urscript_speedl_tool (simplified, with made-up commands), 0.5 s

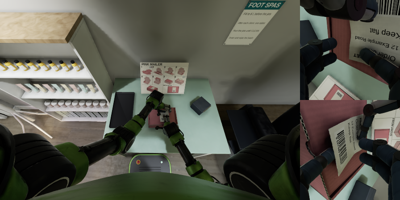R 118 865 325, -2 60 80, -1 -80 60, 31, tips 0 -28 146, 12 21 147, -12 21 146. L 135 873 401, 64 77 -3, -77 64 5, 32, tips 0 22 145, 12 -26 146, -12 -26 146. Base. Head 0 60. Camera 976, 0 87 50, 100 0 0

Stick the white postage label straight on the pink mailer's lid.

right: speedl(in_tool([0.000, -0.028, -0.066, 0.10, 0.00, 0.00]), a=5)
right: rq_move(200)
right: set_thumb([0.000, 0.009, 0.000])
right: set_index([0.000, 0.000, 0.000])
right: set_middle([0.000, 0.000, 0.000])
left: speedl(in_tool([0.001, 0.000, -0.001, 0.00, 0.00, 0.00]), a=5)
left: rq_move(121)
left: set_thumb([0.000, 0.008, -0.002])
left: set_index([0.000, 0.000, 0.000])
left: set_middle([0.000, 0.000, 0.000])
set_base([0.000, 0.000, 0.000])
set_head([0.00, 0.00])
